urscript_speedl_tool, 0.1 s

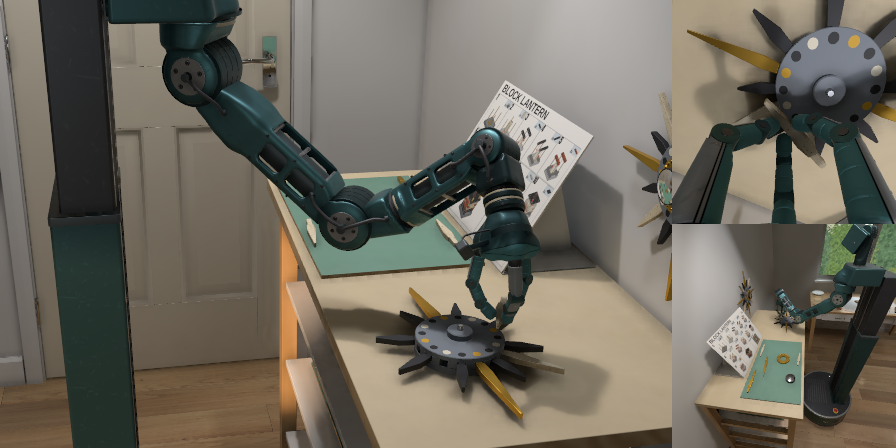R 272 654 1238, 5 99 -9, -15 10 98, 14, tips 0 -14 152, 17 10 153, -11 6 152. Base. Camera 742, 1 39 92, 100 -2 0

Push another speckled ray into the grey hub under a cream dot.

speedl(in_tool([0.232, -0.209, 0.002, -0.23, 0.12, 0.39]), a=5)
rq_move(255)
set_thumb([0.000, 0.000, 0.000])
set_index([0.000, 0.000, 0.000])
set_middle([0.000, 0.000, 0.000])
set_base([0.000, 0.000, 0.00])
